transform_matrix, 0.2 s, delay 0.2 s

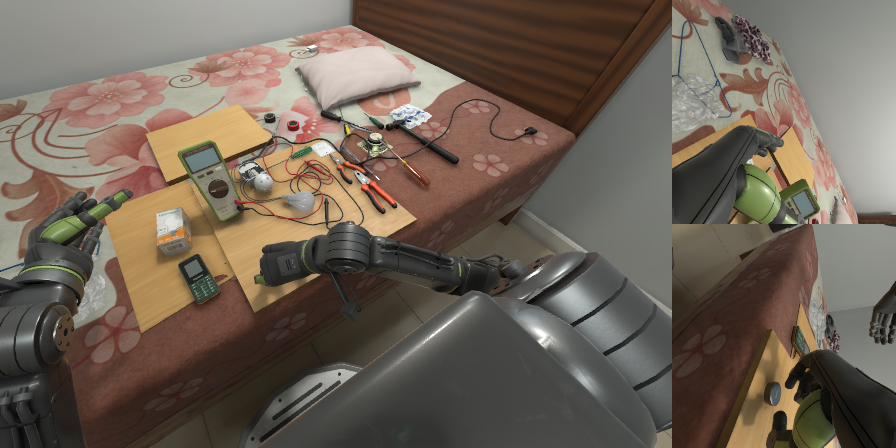R 388 -100 552, 57 -13 -81, 21 98 0, 17, tips 17 24 107, 17 70 108, 6 44 74, -10 40 66, -22 39 60. L 526 108 764, 67 -74 0, -70 -63 34, 96, tips 15 12 123, 21 -106 124, 4 -106 125, -13 -107 122, -28 -104 102. Camera 83 -41 1070, 52 -33 -78, -54 -84 0
right matrix: -0.792 0.210 0.573 0.388 0.169 0.978 -0.126 -0.100 -0.587 -0.003 -0.810 0.552; gripper: 0.017; thumb: 0.017 0.024 0.107; index: 0.017 0.070 0.108; middle: 0.006 0.044 0.074; ring: -0.010 0.040 0.066; little: -0.022 0.039 0.060
left matrix: 0.257 -0.696 0.670 0.526 0.229 -0.630 -0.742 0.108 0.939 0.344 -0.003 0.764; gripper: 0.096; thumb: 0.015 0.012 0.123; index: 0.021 -0.106 0.124; middle: 0.004 -0.106 0.125; ring: -0.013 -0.107 0.122; little: -0.028 -0.104 0.102

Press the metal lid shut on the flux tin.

right matrix: -0.792 0.210 0.573 0.386 0.168 0.978 -0.126 -0.111 -0.587 -0.003 -0.810 0.549; middle: 0.006 0.043 0.074; ring: -0.010 0.040 0.065; little: -0.021 0.039 0.060
